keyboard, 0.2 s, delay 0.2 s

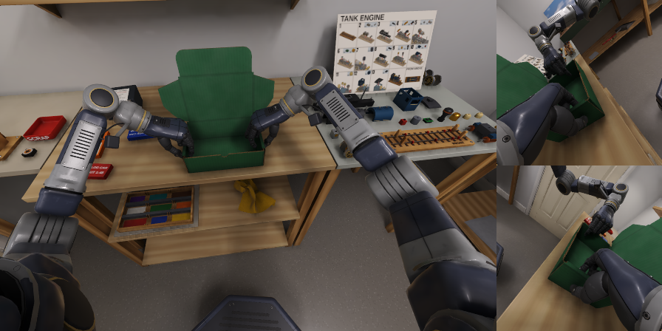R 32 449 464, -18 98 -2, -97 -19 -15, 11, tips 16 30 124, 16 58 123, 5 54 70, -11 44 55, -22 42 51. L -184 445 420, 20 98 5, -97 20 -13, 1, tips 17 -36 123, 17 -56 124, 6 -47 62, -10 -43 56, -22 -42 51. Base. Camera 1312, 0 76 64, 100 0 0

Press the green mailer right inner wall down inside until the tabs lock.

R> r1 x11 L> r1 x1
